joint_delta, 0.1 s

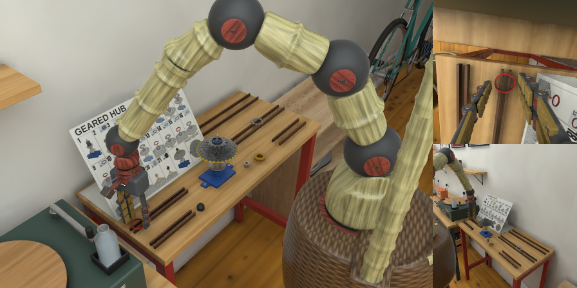R joints -16 28 28 88 0 36 113, 599 168 40, -1 0 -100, 99 -11 -1, 50. Torso joints 213. Base. Camera 55 821 919, 33 -73 -60, -91 -41 -1

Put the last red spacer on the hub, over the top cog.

R501504503499500493499500 B500500500
